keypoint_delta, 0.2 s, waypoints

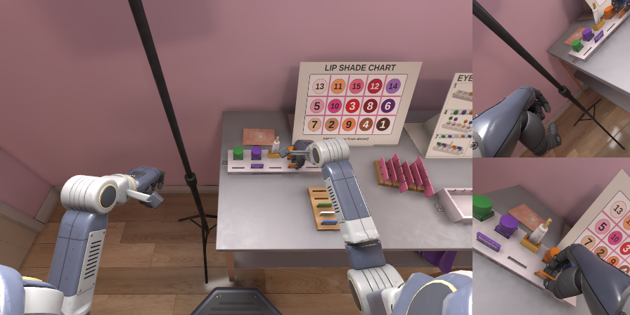R 210 619 443, -1 100 1, 2 0 100, 4, tips 15 37 124, 24 56 126, 6 56 125, -10 43 56, -22 41 51. L -227 565 296, 0 100 0, -20 0 -98, 11, tips 17 -29 107, 17 -65 108, 6 -43 74, -10 -40 66, -22 -39 59. Base. Head 0 53. Camera 663, 0 80 60, 100 0 0

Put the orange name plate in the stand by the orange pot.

R500494500500501496500501505t500499500i500502500m500501500r500499500l500500500 L500500500501500505499500496t500500500i500500500m500500500r500500500l500500500 B500500500
